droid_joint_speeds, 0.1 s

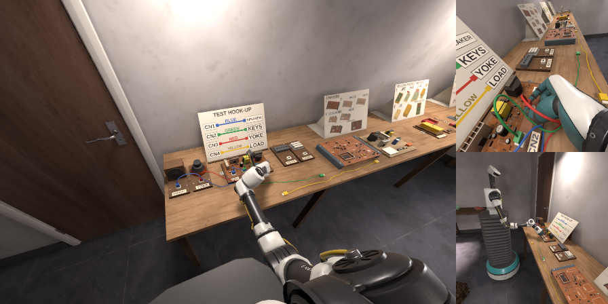R joints 12 6 81 -41 -56 121, 558 -375 61, 72 -1 -69, -2 -100 0, 5, tips 15 32 125, 15 60 126, 7 45 62, -10 43 56, -22 42 51. Torso joints 387. Base. Head -20 42. Camera 78 -32 694, 69 -25 -68, -34 -94 0

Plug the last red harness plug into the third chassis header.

[0.00, 0.00, -0.07, -0.04, 0.09, -0.05, 1.00, 0.000, 0.000, 0.000, 0.000, 0.000, 0.000, 0.000, 0.000, 0.000, 0.000, 0.000, 0.000, 0.000, 0.000, 0.000, 0.000, 0.000, 0.000, 0.00, 0.00, 0.00]
